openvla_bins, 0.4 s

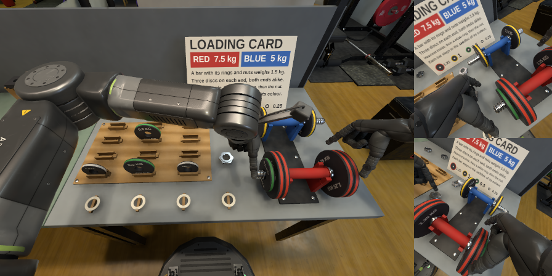R 361 45 437, -22 76 61, -16 -64 75, 70, tips 14 -11 123, 15 104 124, 7 44 70, -10 40 62, -21 39 56. L 120 53 455, 23 80 55, -11 58 -80, 71, tips 15 12 123, 15 -105 124, 7 -44 74, -10 -40 66, -21 -39 60. Base. Head -2 47. Camera 1323, 0 -62 -79

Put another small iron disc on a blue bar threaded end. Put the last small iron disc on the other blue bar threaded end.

54 114 124 129 98 91 185 128 128 128 128 128 128 128 127 129 128 128 130 128 128 130 76 104 142 136 169 166 189 128 128 128 128 128 128 128 128 128 128 128 128 128 128 128 128 128 128 128 128
